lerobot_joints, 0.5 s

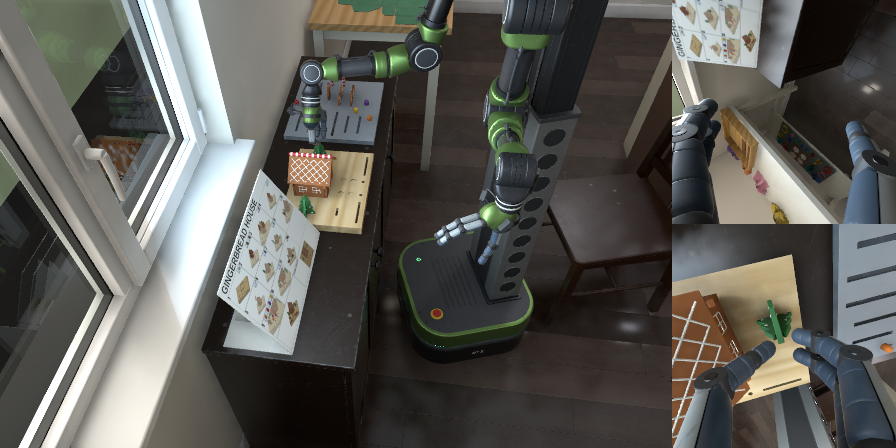R joints 4 7 82 30 -82 110, 510 -216 923, -13 -12 -98, -42 -89 16, 17, tips 0 -17 145, 12 16 147, -12 16 147. L joints 71 -24 137 0 -105 -71, 250 449 1091, 68 10 -73, -74 8 -67, 126, tips 0 75 145, 12 -74 147, -12 -74 147. Torso joints 819. Base. Camera 631 1220 2161, -7 -65 -76, -98 17 -5
{"right_j1.pos": 4.2, "right_j2.pos": 7.5, "right_j3.pos": 82.2, "right_j4.pos": 29.8, "right_j5.pos": -81.9, "right_j6.pos": 110.3, "right_grip.pos": 13, "right_thumb_x.pos": 0.0, "right_thumb_y.pos": -17.3, "right_thumb_z.pos": 145.2, "right_index_x.pos": 11.5, "right_index_y.pos": 16.3, "right_index_z.pos": 146.6, "right_middle_x.pos": -11.5, "right_middle_y.pos": 16.3, "right_middle_z.pos": 146.9, "left_j1.pos": 70.9, "left_j2.pos": -24.0, "left_j3.pos": 136.9, "left_j4.pos": 0.1, "left_j5.pos": -105.2, "left_j6.pos": -70.9, "left_grip.pos": 100, "left_thumb_x.pos": 0.0, "left_thumb_y.pos": 75.1, "left_thumb_z.pos": 145.5, "left_index_x.pos": 11.5, "left_index_y.pos": -74.1, "left_index_z.pos": 146.5, "left_middle_x.pos": -11.5, "left_middle_y.pos": -74.1, "left_middle_z.pos": 146.5, "t1.pos": 818.9, "forward.pos": 0.0, "left.pos": 0.0, "turn_left.pos": 0.0}

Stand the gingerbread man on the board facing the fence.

{"right_j1.pos": 14.5, "right_j2.pos": 7.4, "right_j3.pos": 87.1, "right_j4.pos": 30.7, "right_j5.pos": -101.4, "right_j6.pos": 84.7, "right_grip.pos": 13, "right_thumb_x.pos": 0.0, "right_thumb_y.pos": -17.5, "right_thumb_z.pos": 145.2, "right_index_x.pos": 11.5, "right_index_y.pos": 16.4, "right_index_z.pos": 146.5, "right_middle_x.pos": -11.5, "right_middle_y.pos": 16.4, "right_middle_z.pos": 146.9, "left_j1.pos": 70.9, "left_j2.pos": -24.0, "left_j3.pos": 137.0, "left_j4.pos": 0.0, "left_j5.pos": -105.2, "left_j6.pos": -70.9, "left_grip.pos": 100, "left_thumb_x.pos": 0.0, "left_thumb_y.pos": 75.2, "left_thumb_z.pos": 145.4, "left_index_x.pos": 11.5, "left_index_y.pos": -74.1, "left_index_z.pos": 146.5, "left_middle_x.pos": -11.5, "left_middle_y.pos": -74.1, "left_middle_z.pos": 146.5, "t1.pos": 818.8, "forward.pos": 0.0, "left.pos": 0.0, "turn_left.pos": 0.0}
